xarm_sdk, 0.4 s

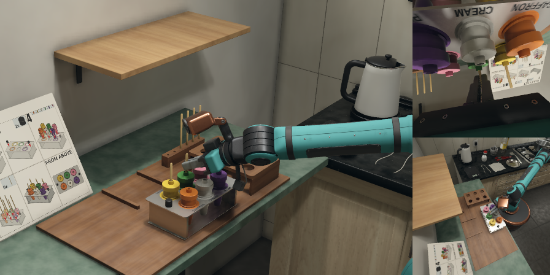R 512 367 1043, 78 39 -49, -45 89 -1, 5. Camera -778 1282 1885, 72 -54 -43, -58 -81 4
arm.set_servo_cartesian([512.0, 366.6, 1042.8, -179.1, 61.0, -152.1])
arm.set_gripper_position(35)

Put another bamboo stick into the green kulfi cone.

arm.set_servo_cartesian([512.0, 366.3, 1038.2, -179.1, 60.8, -152.2])
arm.set_gripper_position(3)
